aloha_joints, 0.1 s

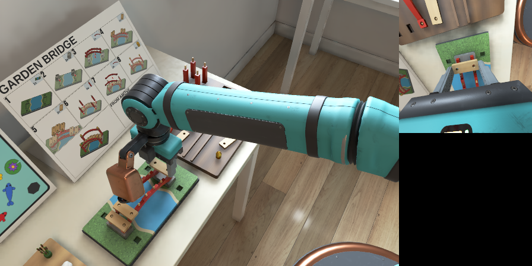R joints 7 4 103 0 73 -84, 681 -77 85, 0 0 -100, -97 23 0, 58. Camera 427 311 786, 22 -58 -79, -93 -35 -1
[0.124, 0.066, 1.805, 0.001, 1.268, -1.458, 0.52]

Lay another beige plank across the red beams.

[0.123, 0.067, 1.812, 0.002, 1.258, -1.458, 0.42]
